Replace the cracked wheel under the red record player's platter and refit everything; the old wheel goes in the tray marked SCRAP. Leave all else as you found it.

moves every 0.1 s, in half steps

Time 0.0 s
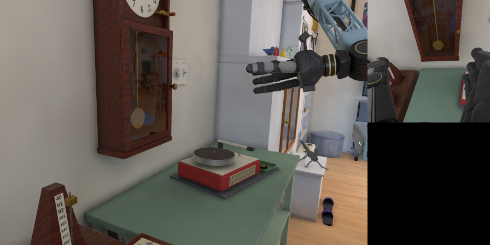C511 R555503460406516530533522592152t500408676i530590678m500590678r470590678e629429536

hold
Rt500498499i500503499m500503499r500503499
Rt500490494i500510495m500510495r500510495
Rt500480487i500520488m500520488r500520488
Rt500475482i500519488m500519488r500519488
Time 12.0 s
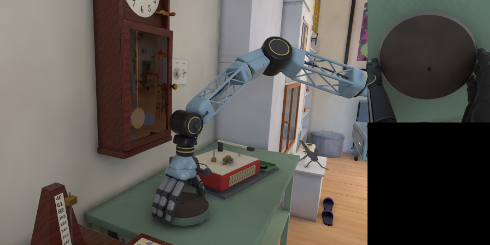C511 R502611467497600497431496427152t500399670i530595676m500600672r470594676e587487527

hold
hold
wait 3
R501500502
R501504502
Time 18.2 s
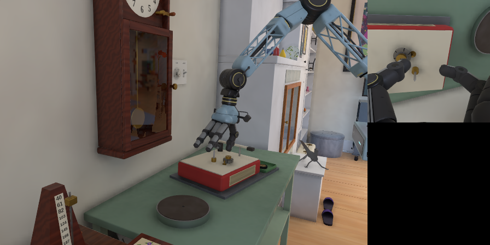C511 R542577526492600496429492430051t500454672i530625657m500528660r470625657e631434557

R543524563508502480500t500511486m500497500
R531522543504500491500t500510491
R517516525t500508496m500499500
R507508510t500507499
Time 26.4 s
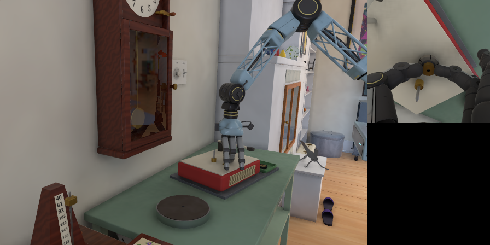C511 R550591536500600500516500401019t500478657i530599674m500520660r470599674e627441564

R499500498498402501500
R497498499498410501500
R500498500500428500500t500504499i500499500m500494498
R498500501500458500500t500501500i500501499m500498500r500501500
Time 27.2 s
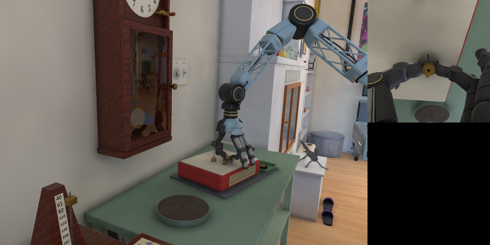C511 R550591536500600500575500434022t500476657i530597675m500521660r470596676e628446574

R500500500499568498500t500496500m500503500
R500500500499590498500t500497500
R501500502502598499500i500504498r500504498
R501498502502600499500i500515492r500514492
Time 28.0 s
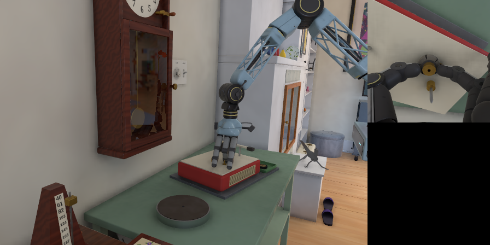C511 R550591536500600500454500411029t500473657i530616664m500525660r470617663e626438555

R503500501500606500500i500508493r500507494
R501500502500598500500t500504501i500505496m500496500
R500500500502588499500t500505501m500495500r500503497
R500500500502560499500m500495500
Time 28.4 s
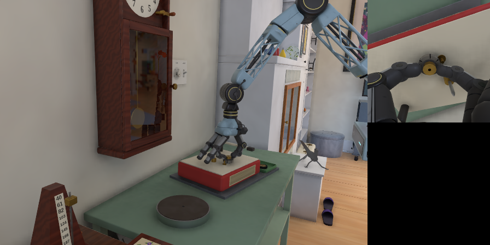C511 R550591536500600500407500463024t500475658i530625657m500523660r470624658e624435546

R502500499502528499500t500504500m500501500
Rt500500499i500499501m500498499
Rt500501498i500496504m500493497r500496504
Rt500503497i500493506m500489495r500493506
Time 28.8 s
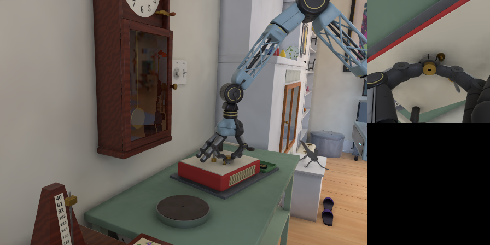C511 R550591536500600500403500475022t500477658i530624658m500522660r470624657e624435543

R500500500500488500500i500493506r500493506
R502498499498458501500t500505498i500492506m500490496r500492506
R502498499498428501500i500492506m500490496r500492506
R503498501498406501500i500492506r500492506
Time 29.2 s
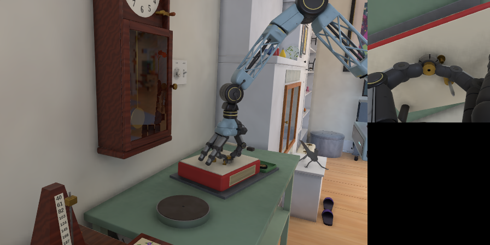C511 R550591536500600500413500451020t500478657i530615665m500521660r470615665e625436547

R502498499498396501500i500492505r500492505e507510544
R502498499498392501500i500492505r500492505
R502498499500392500500i500493504r500492505
R501500502500394500500i500493504r500492504
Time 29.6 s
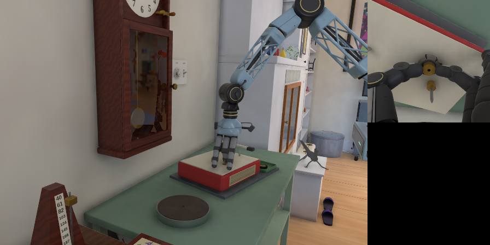C511 R550591536500600500470500405020t500478657i530605671m500521660r470605672e626438557

R503500501498396501500
R503498501498396501500i500495503r500496502
R503498501498396501500i500496502r500495502
R500498500498402501500
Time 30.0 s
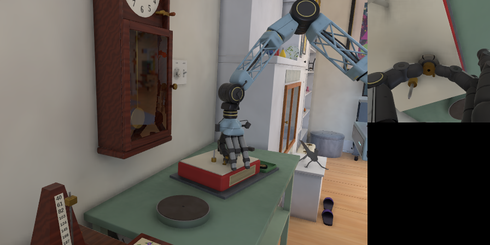C511 R550591536500600500542500409020t500477657i530599675m500521660r470598675e627443568

R501498502498412501500t500504498m500491496r500497501
R501498502498440501500t500502499i500501500m500496498r500501500
Rt500499500i500502499m500499500r500503499
R500498500500494500500m500501500
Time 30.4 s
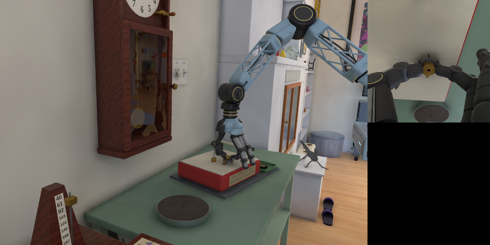C511 R550591536500600500577499436021t500477658i530599675m500521660r470597675e628447575

Rt500499500
R500500500501522502500t500499500m500501500
R501500502501554502500t500498500m500502500
R502500499500580500500t500497500m500503499
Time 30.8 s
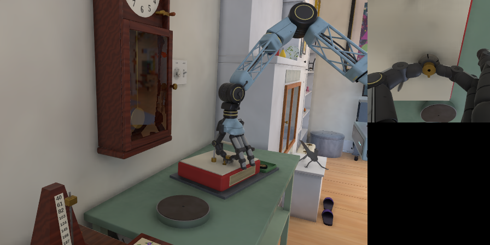C511 R550591536500600500565500424024t500475658i530599675m500523661r470598675e628445572

R502500499499594498500
R500500500502600499500i500511493r500512493
R500500500502602499500i500516490r500517490
R500500500502602499500i500516489r500516490
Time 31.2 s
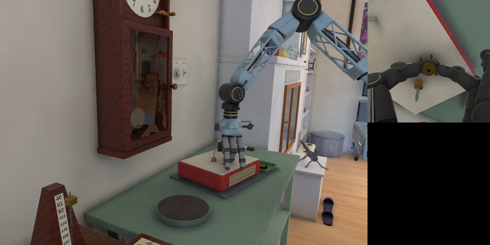C511 R550591536500600500500500400029t500473657i530608669m500525660r470607670e626440562

R501500502500604500500i500514489r500515489
R501498502502606499500i500510492r500511491
R502498499502606499500i500507494r500508493
R500500500502604499500t500502500i500505497m500498500r500505496
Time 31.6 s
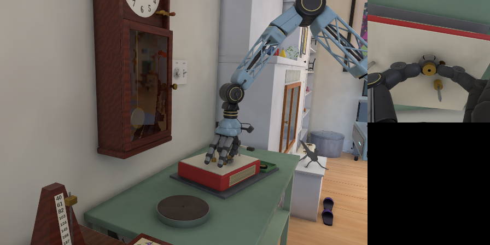C511 R550591536500600500431500427029t500473658i530622659m500525660r470622659e625436551

R501500502502594499500t500505500m500495500
R500500500500576500500
R500500500500544500500m500495500
Rt500503500m500501500
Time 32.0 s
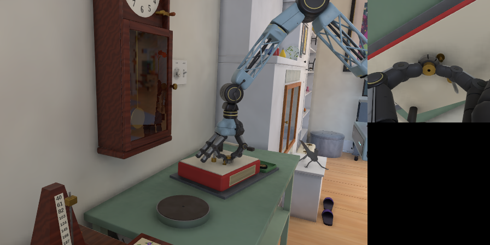C511 R550591536500600500404500473022t500477658i530625657m500522660r470625657e624435543

Rt500499500i500499501m500497499r500499501
R501500502500492500500t500501498i500494505m500494497r500496503
R500500500500466500500t500503497i500493506m500490495r500492507
R502500499500434500500i500492506r500492506
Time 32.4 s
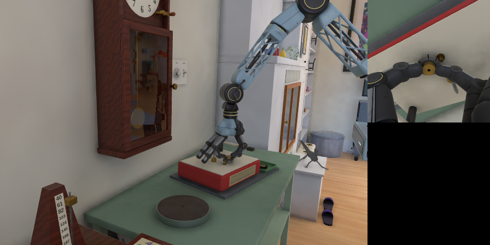C511 R550591536500600500406500465020t500477657i530620660m500520659r470621660e624435545

R502498499500410500500t500505498i500492506m500490496r500492506
R503498501498398501500i500492506r500492506
R503498501498394501500i500492505r500492505
R503498501498392501500i500492505r500492505
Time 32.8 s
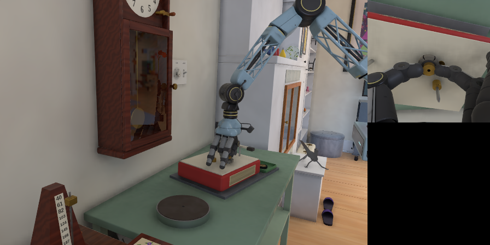C511 R550591536500600500450500414018t500478657i530611667m500520660r470611668e625437554

R500500500498394501500i500492505m500490496r500492505
R500500500498396501500i500492505r500492505
R502498499498398501500i500492505r500492505
R502498499498398501500i500492504r500494503
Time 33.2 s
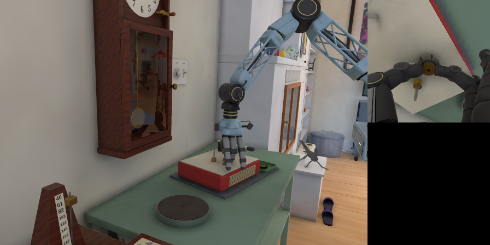C511 R550591536500600500522500402018t500478657i530602673m500519660r470601674e627442565

R500500500498402501500
R500500500500412500500
R500498500500436500500t500502499i500501500m500495498r500501500
R500498500500468500500t500500501i500503499m500499500
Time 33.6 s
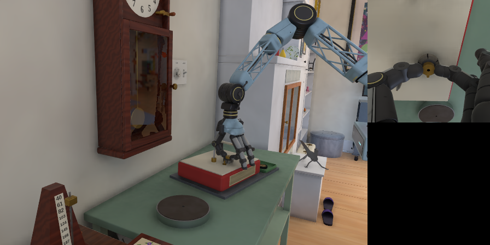C511 R550591536500600500574500433018t500478657i530597675m500519660r470598675e628447574

Rt500499500i500502499m500501500
hold
Rt500499499m500501499
Rt500498499
Rt500496500m500504500
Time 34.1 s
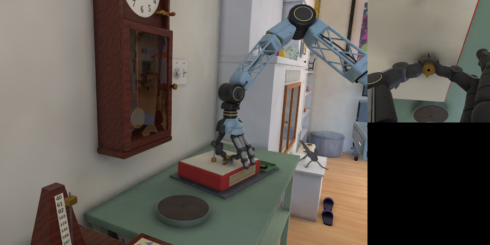C511 R550591536500600500577500436022t500476657i530599675m500521660r470599675e628447575

Rm500504500
R501500502500504500500t500498500i500505498m500503500r500505497
R501500502500528500500t500499501i500515491r500513492
R500500500500560500500i500516490r500514491
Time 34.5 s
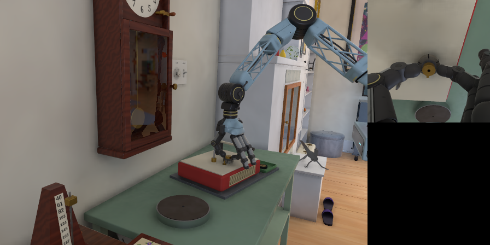C511 R550591536500600500572500430029t500473657i530604672m500525660r470604672e628446574

R501500497500584500500i500515489r500514491
R502500499500596500500i500513490r500512491
R501500502502602499500r500511491
R500500500502602499500i500506495
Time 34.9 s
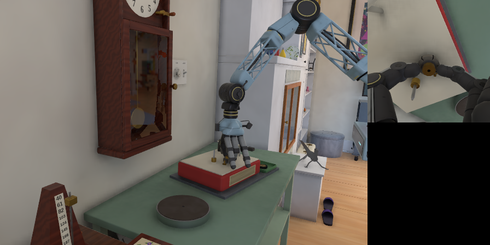C511 R550591536500600500514500401029t500473658i530621660m500525660r470620661e627441565

R500500500502602499500
R501500502500604500500r500502498
R501498502502606499500i500501499
R500500500502608499500
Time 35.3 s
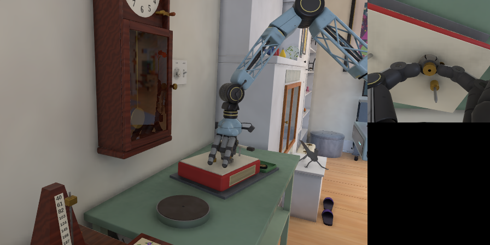C511 R550591536500600500443500418029t500473658i530624657m500525660r470624657e625437554

R501500497502604499500t500503500m500497500
R503500501502592499500t500505500m500495500
R501498502501570502500m500495500e495490455
R500500500501538502500t500504500m500500499
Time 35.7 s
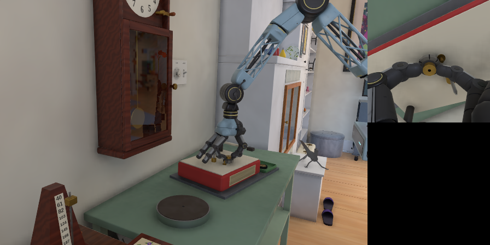C511 R550591536500600500405500470023t500476658i530624657m500522660r470624657e624435544

Rt500503500m500501500
R501500502t500499500m500498499
R500500500500486500500t500500499i500497503m500493498r500497503
R500500500500458500500t500502497i500493506m500490496r500493506
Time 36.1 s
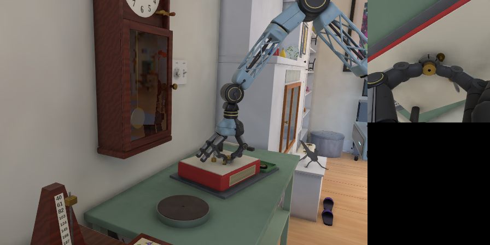C511 R550591536499600500404499473021t500477658i530624657m500521660r470624657e624435543

R500500500500428500500t500504497i500493506m500490496r500493506
R503498501499408498500t500505497i500492506m500490496r500492506
R503498501499396498500t500505498i500492506r500492506
R501498502498392501500i500492506r500492506
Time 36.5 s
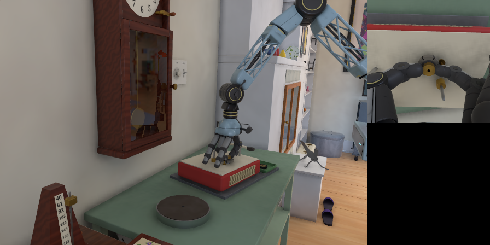C511 R550591536500600500436500423019t500478657i530615665m500520660r470615665e625437551

R500498500498394501500i500492505r500492505
R500498500498396501500i500492505r500492505
R500500500498396501500i500492505r500492505
R501498502498398501500i500492505r500492505
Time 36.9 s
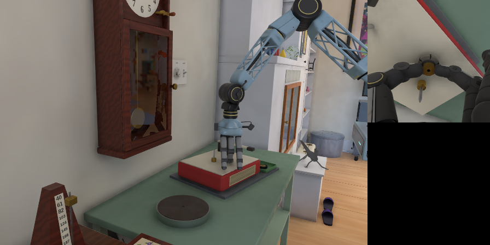C511 R550591536500600500507500400018t500478657i530605671m500520660r470605671e626440563

R500498500498398501500i500492504r500493504
R500498500500404500500
R500498500500416500500t500504498m500491496r500499500
R500498500500444500500t500502499i500501500m500496498
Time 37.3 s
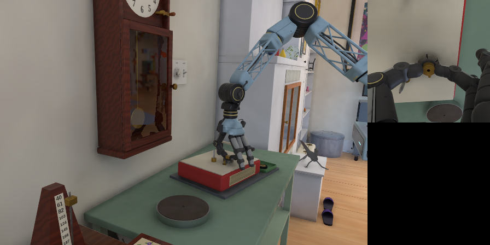C511 R550591536500600500568500427019t500478657i530597675m500520660r470599675e627445572

R501498502498474501500t500499500i500503499m500499500r500502499
Ri500503499m500501500
Rt500499500
R500500500500524500500t500499500m500501500
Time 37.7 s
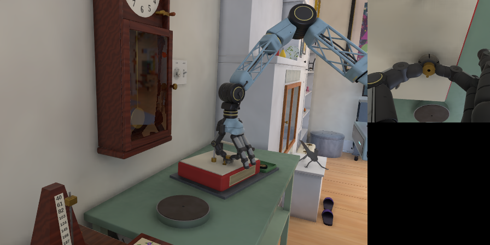C511 R550591536500600500576500435022t500477657i530601674m500521661r470601674e628446575

R500500500500554500500t500498500m500501499
R500500500502580499500t500496500m500503499
R502500499502594499500t500497500m500503499
R500500500500600500500
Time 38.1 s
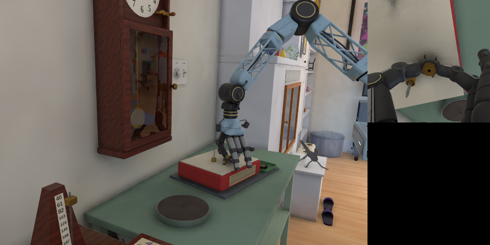C511 R550591536500600500535500406027t500474657i530601674m500524660r470601674e627442567

R500500500500602500500i500505497m500501500r500506497
R501500502502604499500i500514491r500514491
R502500499502604499500i500515490r500515490
R502498499502606499500i500515489r500512491
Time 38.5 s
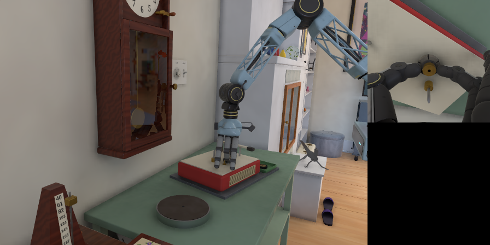C511 R550591536500600500462500407028t500473657i530612667m500525660r470612667e626438556

R501500502500606500500i500512491r500511491
R500500500500604500500t500502500i500509493m500498500r500509492
R501500502502594499500t500505500m500495500
R500500500502576499500
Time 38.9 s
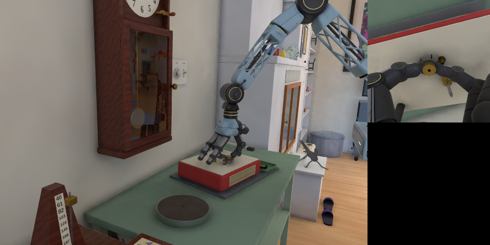C511 R550591536500600500410500457025t500475657i530624657m500523660r470623658e625435546

R500500500502544499500t500504501m500500501
Rt500498501m500499500
Rt500500499i500499501m500496498r500498502
Rt500502498i500495504m500491496r500495504
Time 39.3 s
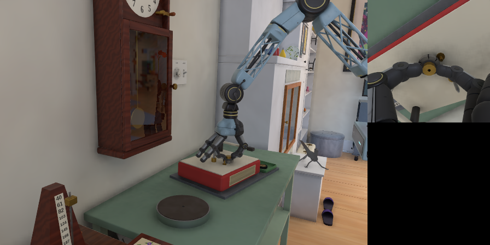C511 R550591536500600500403500475023t500476658i530624657m500522660r470624657e624435543

R501500502500492500500i500491508m500493497r500493506
R503498501498464501500t500501499m500497498r500492506
R503498501498434501500i500492506m500496498r500492506
R503500501498410501500t500502499i500492506m500495497r500492506
